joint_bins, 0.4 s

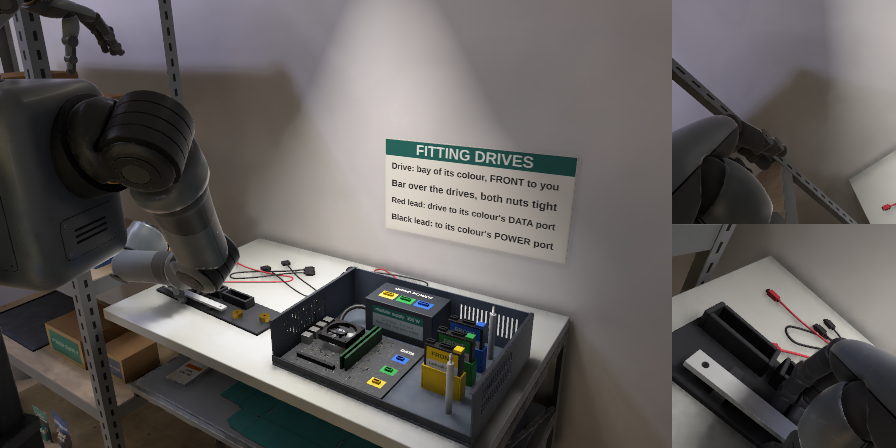R joints 36 -1 -67 62 -9 -76 94, 559 85 26, 7 -3 -100, 95 -31 7, 24, tips 17 26 124, 25 67 125, 6 66 125, -15 69 121. L joints 55 70 -6 136 72 -101 50, 485 187 591, 26 0 -97, -95 20 -26, 96, tips 17 13 122, 29 -106 123, 6 -107 125, -18 -107 121. Torso joints 743. Base. Camera -485 -655 636, 89 30 -34, 31 -95 -3

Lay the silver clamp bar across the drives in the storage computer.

129 130 128 128 129 131 125 28 127 131 128 128 123 128 128 125 128 128 124 128 128 128 128 128 128 128 128 255 128 128 128 128 128 128 128 128 128 128 128 128 128 128 128 128
